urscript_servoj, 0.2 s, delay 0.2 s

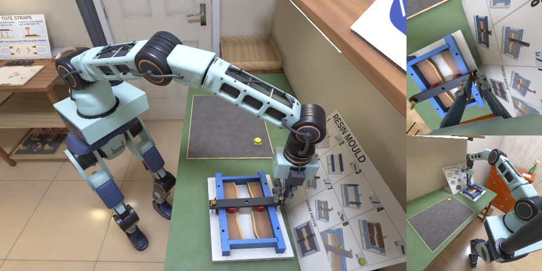R joints -9 68 14 44 -15 69 76, 695 165 111, 1 -1 -100, 83 56 0, 15. Torso joints 407. Base. Camera 765 -233 709, -49 52 -70, 76 65 -4
servoj([-0.1572, 1.1887, 0.2524, 0.7708, -0.2671, 1.2001, 1.3212])
rq_move(228)
set_torso([0.407])
set_base([0.000, 0.000, 0.0000])

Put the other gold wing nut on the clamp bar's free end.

servoj([-0.1978, 1.1857, 0.1472, 0.7641, -0.1528, 1.1898, 2.1672])
rq_move(241)
set_base([0.000, 0.000, 0.0001])
